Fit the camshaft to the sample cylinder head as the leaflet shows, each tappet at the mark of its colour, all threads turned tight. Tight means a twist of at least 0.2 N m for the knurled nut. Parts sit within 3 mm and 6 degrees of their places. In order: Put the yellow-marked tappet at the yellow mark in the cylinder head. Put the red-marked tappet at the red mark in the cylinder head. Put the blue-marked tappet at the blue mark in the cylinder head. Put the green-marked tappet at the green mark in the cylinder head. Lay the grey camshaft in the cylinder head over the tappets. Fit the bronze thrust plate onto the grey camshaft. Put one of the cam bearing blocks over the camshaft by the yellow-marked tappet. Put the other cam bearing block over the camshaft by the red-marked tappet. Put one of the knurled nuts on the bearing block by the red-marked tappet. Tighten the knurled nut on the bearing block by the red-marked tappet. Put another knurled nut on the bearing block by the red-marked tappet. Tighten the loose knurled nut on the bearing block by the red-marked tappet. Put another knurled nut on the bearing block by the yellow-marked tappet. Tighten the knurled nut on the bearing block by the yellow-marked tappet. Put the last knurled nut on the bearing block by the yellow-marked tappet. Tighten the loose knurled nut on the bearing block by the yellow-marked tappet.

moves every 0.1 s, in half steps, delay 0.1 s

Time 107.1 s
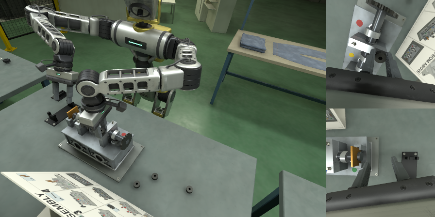C543 R405626387489590459403500525049e363569463 L455626349501600500463500407025e525570366

L499500498500614502500
L500500498498616501500
L500500498498616501500
L502500499500616500500
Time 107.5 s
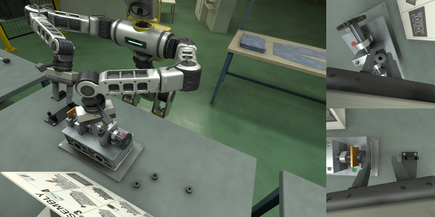C543 R405626387489590459403500525049e363568463 L455626348500600500406500466025e525571366

L502500499500616500500
L504500499500616500500
L504500499500616500500
L504500499500614500500
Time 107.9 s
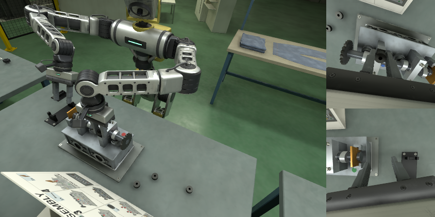C543 R405626387489590459403500525049e363568463 L454626348500600500414500551025e525573366

L507500497500614500500
L507500497500616500500e506502499
L507500496500616500500
L507500496500614500500
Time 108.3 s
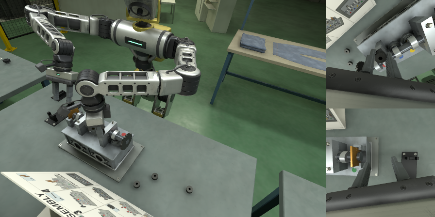C543 R405626387489590459403500525049e363568463 L454626349500600500485500599025e525574366

L508500494500614498500
L508500494499616498500
L508500494498614500500
L506500493498614500500
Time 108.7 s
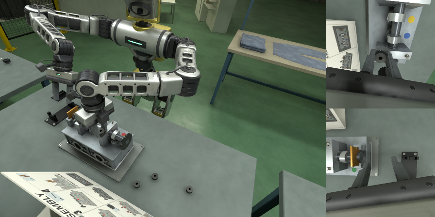C543 R405626387489590459403500525049e363568463 L454626349500600500568500574025e525576366

L506500491498614500500
L506500491498614500500
L504500491498614500500
L504500491498616500500e504498501
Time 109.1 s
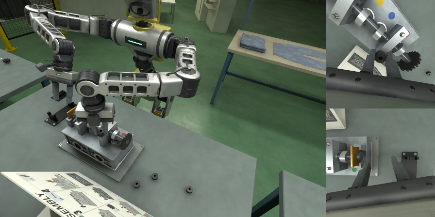C543 R405626387489590459403500525049e363568463 L455626349500600501600500495025e525577365

L504500491500612502500e500494500
L502500492500592502500
L502500492498568501512
L502500492498538501500
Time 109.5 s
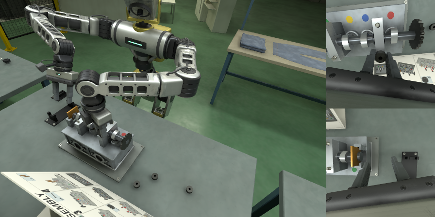C543 R405626387489590459403500525049e363569463 L455626349501600501565500424025e525576365

hold
hold
L500500502500492500500
L500500500500458498500
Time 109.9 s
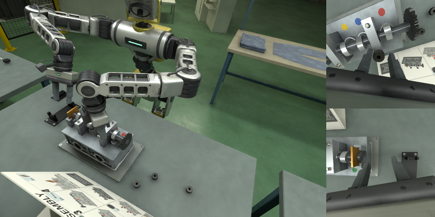C543 R405626387489590459403500525049e363568463 L455626348500600500551500414037e525577365

L500500500500420498500
L500500500500398500500
L500500500500388500500
L500500500500386500500
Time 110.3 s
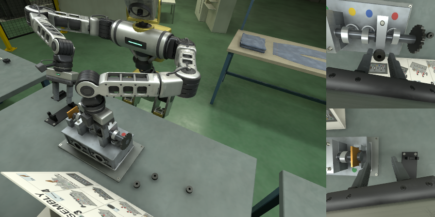C543 R405626387489590459403500525049e363568463 L455626348501600500587499451037e525576365

L500500500500386500500
L500500500500384500500
L500500500500384500500
L500500502500384500500
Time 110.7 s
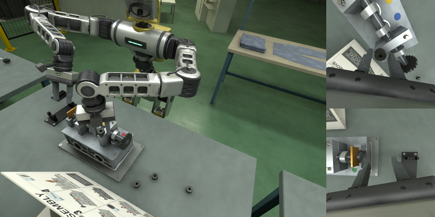C543 R405626387489590459403500525049e363568463 L455626348500600500593500536037e525576365

L500500502500384500500e500490500
L500500500500386500500
L500500500500386500500
L500500500500384498500
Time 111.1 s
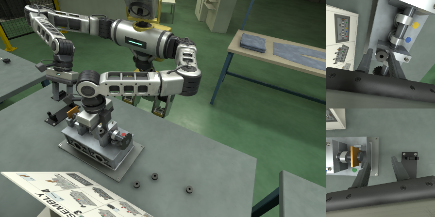C543 R405626387489590459403500525049e363568463 L455626348500600500531500595037e525575366

L500500498500384500500
L500500500500384500500
L500500500500384500500
L498500500500386500500
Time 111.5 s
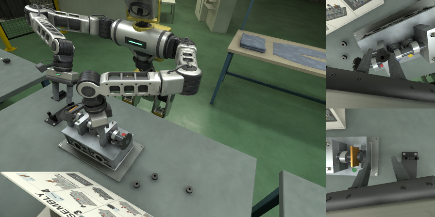C543 R405626387489590459403500525049e363568463 L455627348500600500446500584037e526574366

L500500500500386498500e500490502
L500500500500384498500
L500500500500384500500
L500500500500386500500
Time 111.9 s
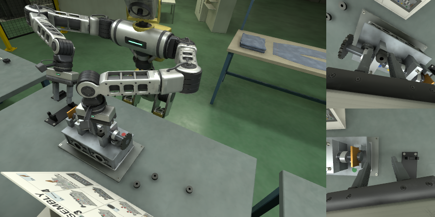C543 R405626387489590459403500525049e363568463 L455627348500600500401500512037e525572366

L500500500500386498500
L500500500500384498500
L500500500500388500500e500486502
L500500500500406500500
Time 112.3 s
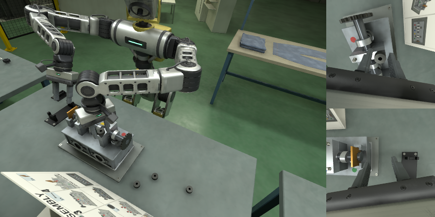C543 R405626387489590459403500525049e363568463 L455627348501600500428500431037e525571366

L500498500500430500464
L500500500500462500500
hold
hold
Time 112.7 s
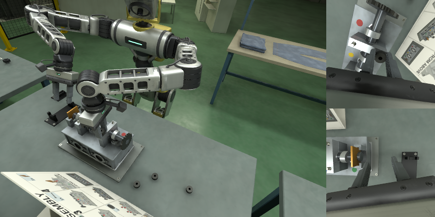C543 R405626387489590459403500525049e363568463 L455627349500600500473500404025e525570366

hold
hold
L499500496498542500500
L499500496500584500500
L499500496500606502500
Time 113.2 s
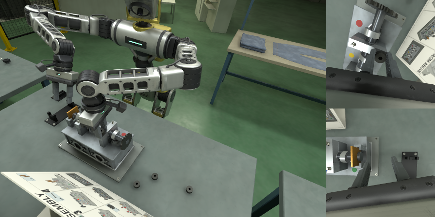C543 R405626387489590459403500525049e363568463 L455627349501600500462500407025e525570366

L501500496500614502500
L500500498500616502500
L500500498500616502500
L502500499500616500500
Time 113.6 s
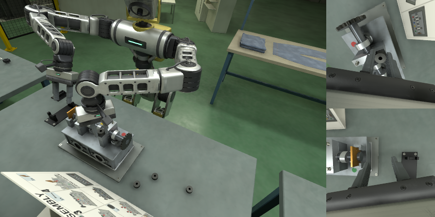C543 R405626387489590459403500525049e363568463 L455627348500600500406500466024e525572366

L502500499498616500500
L504500499500616502500
L504500499500616502500
L504500499500616500500
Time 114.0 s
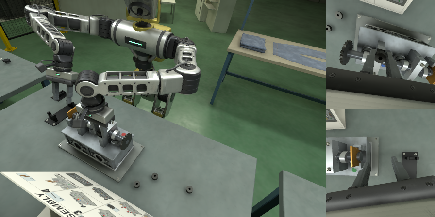C543 R405626387489590459403500525049e363568463 L454627348500600500414500551024e525574366

L507500497500616500500
L507500497500616500500e502496500
L507500496500614500500
L507500496500614500500
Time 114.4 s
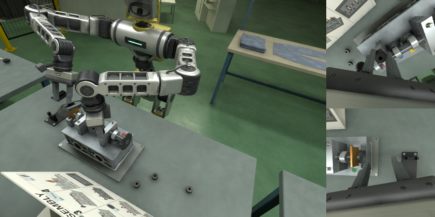C543 R405626387489590459403500525049e363568463 L454627349500600500486500599024e525574366

L508500494500616500500
L508500494498616500500
L508500494498614500500
L506500491498614500500
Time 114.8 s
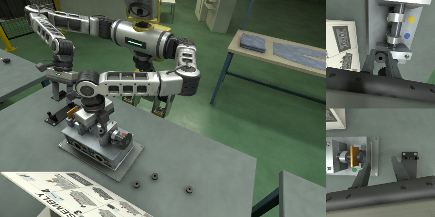C543 R405626387489590459403500525049e363568463 L454627349500600501567500574024e525575366

L506500491498616500500
L506500491498616500500
L504500491498614500500
L504500491498614501500
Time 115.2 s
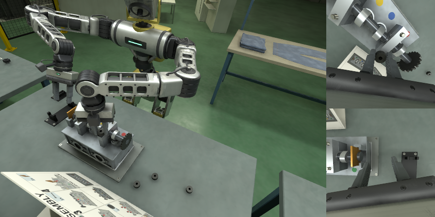C543 R405626387489590459403500525049e363568463 L455627349500600501600500495024e525577365

L502500490498612501500
L502500490498594501500
L502500492500568502512e500492500
L502500492500536502500e500492500
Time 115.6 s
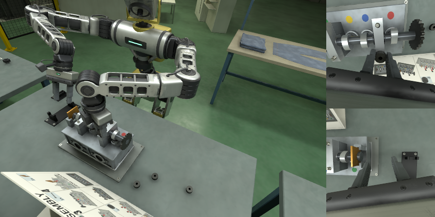C543 R405626387489590459403500525049e363568463 L455627349501600500565500424024e525578365

L501500496500512500500
hold
L500500502498494500500
L500500500498458500500
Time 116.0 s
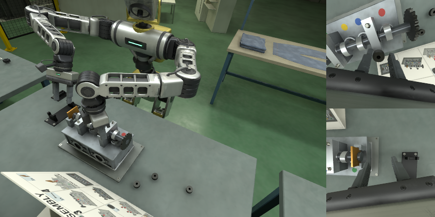C543 R405626387489590459403500525049e363569463 L455627348501600500552500414036e525577365

L500500500500420500500
L500500500500398500500
L500500500500388500500
L500500500500386500500
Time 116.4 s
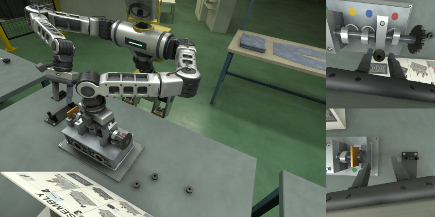C543 R405626387489590459403500525049e363569463 L455627348501600500587499452036e525576366

L500500500500386500500
L498500500500384500500
L498500500500384500500
L500500500500384500500
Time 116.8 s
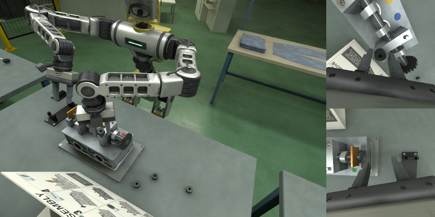C543 R405626387489590459403500525049e363569463 L455627348501600500593500537036e525576366

L500500500500384500500
L500500500500386500500
L500500500500386500500
L500500500500384500500e500488500
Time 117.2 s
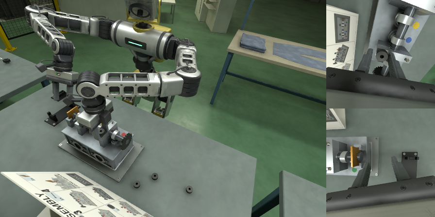C543 R405626387489590459403500525049e363569463 L455627348500600500531500595036e525576366

L500500500500384498500
L500500500500384498500
L500502500500384500500
L500500500500386500500
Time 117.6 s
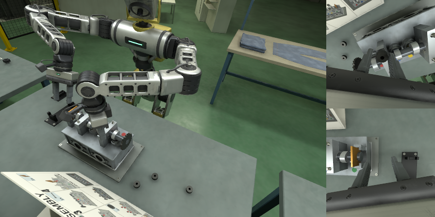C543 R405626387489590459403500525049e363568463 L455627348500600500446500584036e525574366

L500498500500386500500
L500498500500384500500
L500500500500384498500
L500500500500384498500
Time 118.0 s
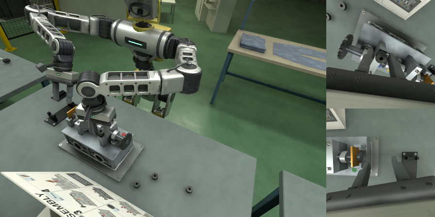C543 R405626387489590459403500525049e363568463 L455627348500600500401500511036e526573366

L500500500500386500500
L500500500500386500500e500486502
L500500500500388498500
L500500502500406498500
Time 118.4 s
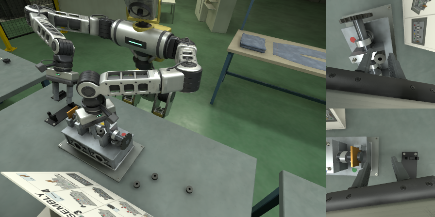C543 R405626387489590459403500525049e363568463 L455627348500600500428500430036e525571366

L500500500500430500464
L502500500500462500500
hold
hold
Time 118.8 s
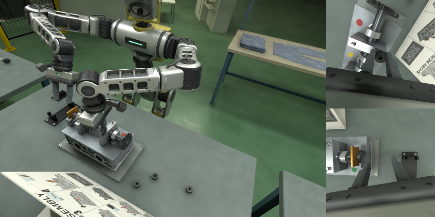C543 R405626387489590459403500525049e363568463 L455627349500600500474500404025e525570366

hold
hold
L501500496500542500500
L501500496500584500500
L501500496500606502500
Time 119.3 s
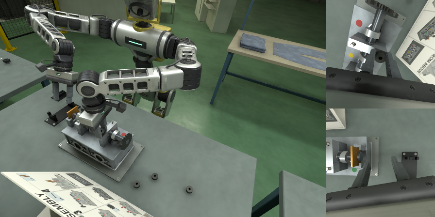C543 R405626387489590459403500525049e363568463 L455627349501600500463500407025e525570366

L501500496500614502500
L501500496500616500500
L500500498498616500500
L502500499498618501500
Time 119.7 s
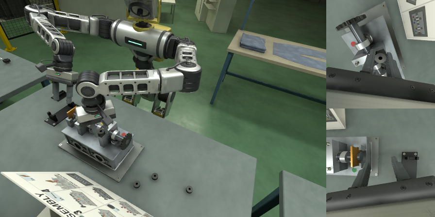C543 R405626387489590459403500525049e363568463 L455627349500600500406500465025e525572366

L502500499500618500500
L504500499500616500500
L505500497500616500500
L505500497500616500500
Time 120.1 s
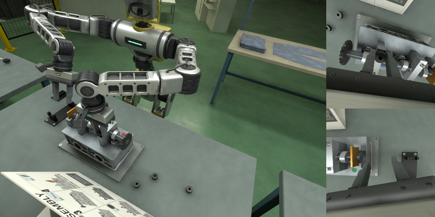C543 R405626387489590459403500525049e363568463 L454627349500600500414500551025e525574366

L505500497500616500500e500498500
L507500497500616500500
L507500496500616500500
L507500496500618500500
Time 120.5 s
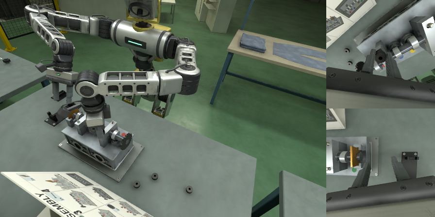C543 R405626387489590459403500525049e363568463 L454627349500600500484500599025e525574366

L507500496500616500500
L508500494500616500500
L508500494500616500500
L506500493498616500500
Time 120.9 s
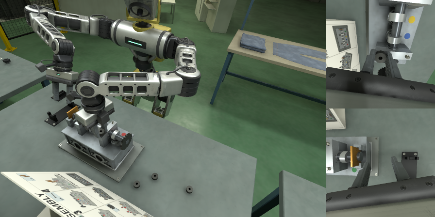C543 R405626387489590459403500525049e363568463 L454627349500600500567500574024e525576365

L506500491498616500500
L506500491498616500500
L504500491498616500500
L504500491498616501500e500494500
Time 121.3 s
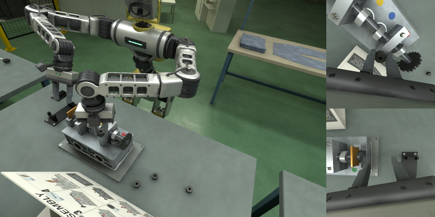C543 R405626387489590459403500525049e363568463 L455627349500600501600500495024e525577365

L504500491498612501500
L502500492498594501500
L502500492498570501512
L502500492498538501500
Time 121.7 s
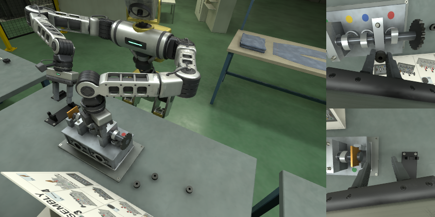C543 R405626387489590459403500525049e363569463 L455627349501600500565500424024e525577365

L501500496500512500500
hold
L500500500500494500500
L500500500500460500500
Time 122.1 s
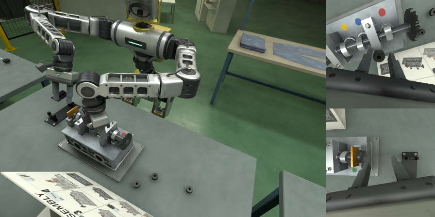C543 R405626387489590459403500525049e363569463 L455627348501600500551500414036e525577365

L500500500500420500500
L500500500500398500500
L500500500500388500500
L500500500500384500500
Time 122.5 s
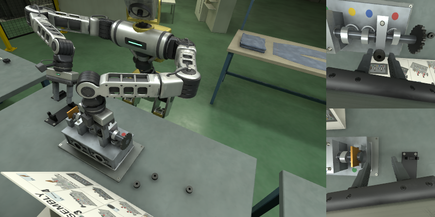C543 R405626387489590459403500525049e363569463 L455627348500600500587500451036e525577365

L500500500500384498500
L500500500500386498500
L500500500500386500500
L500500500500384500500
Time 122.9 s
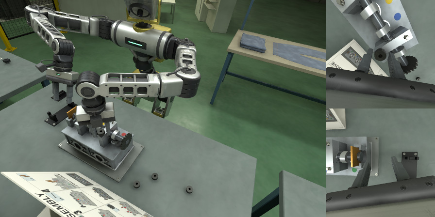C543 R405626387489590459403500525049e363569463 L455627348501600500593499536036e525576365

L500500500500384500500e500490500
L498500501500386500500
L500500500500386500500
L500500500500384498500
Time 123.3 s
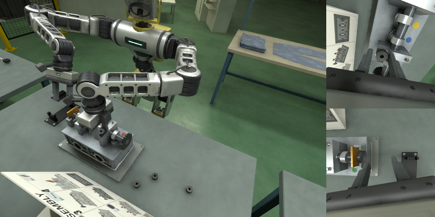C543 R405626387489590459403500525049e363568463 L455627348500600500531500595036e525575366

L500500500500384498500
L500500500498384500500
L500500500498384500500
L500500500500386500500
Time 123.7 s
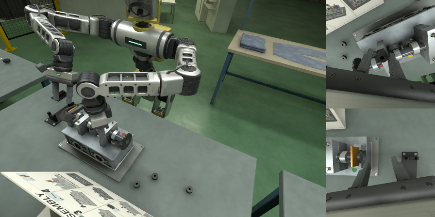C543 R405626387489590459403500525049e363568463 L455627348500600500446500584036e525574366

L500500500500386500500
L500500500500384500500e498486501
L500500500500384500500
L500498500500386500500
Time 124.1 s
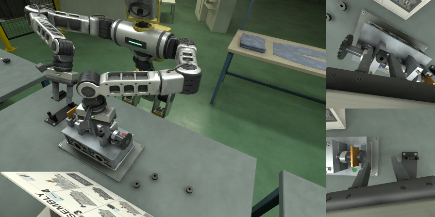C543 R405626387489590459403500525049e363568463 L455627348500600500401500512036e525573366

L500500500500386500500
L500500500500384498500
L500500500500388498500
L500500500500406500500
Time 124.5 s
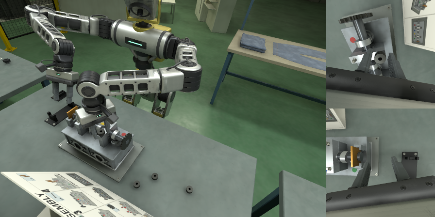C543 R405626387489590459403500525049e363568463 L455627348500600499428500431036e525571366

L500500500500430500464
L500500500500462500500
hold
hold
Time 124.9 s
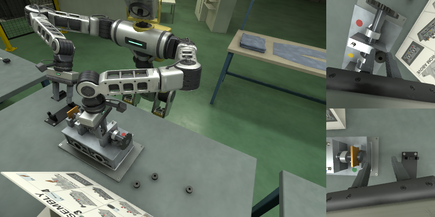C543 R405626387489590459403500525049e363568463 L455627349501600500473500404025e525571366

hold
hold
L499500496500540502500
L499500496500582502500
L499500496500602500500
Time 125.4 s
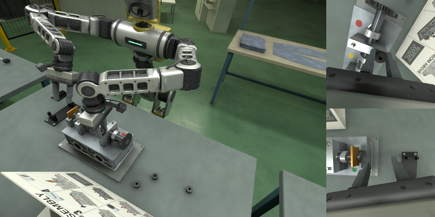C543 R405626387489590459403500525049e363568463 L455627349500600500463500407025e525571366

L501500496500610500500
L500500498500614500500
L500500498500614502500
L502500499500614502500
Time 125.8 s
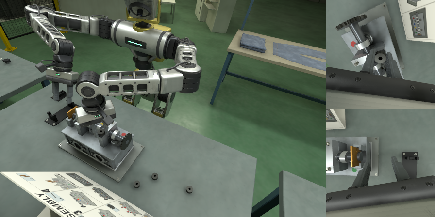C543 R405626387489590459403500525049e363568463 L455627348500600500407500463025e525573366

L502500499500606500500e502498500
L504500499500580500500
L504500499500552500500
L504500499500540500500
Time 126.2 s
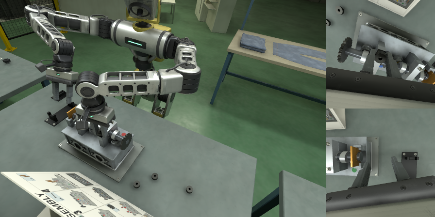C543 R405626387489590459403500525049e363568463 L454627348500600500407500537025e525573366

L504500499500538500500
L506500499500536500500
L506500499500540500500
L507500497500568500500
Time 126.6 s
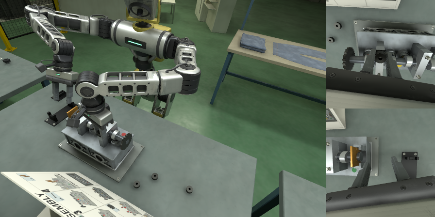C543 R405626387489590459403500525049e363568463 L454627348500600500422500563025e525574366

L507500497500596500500
L507500497500608500500
L507500497500612500500
L507500496500612500500
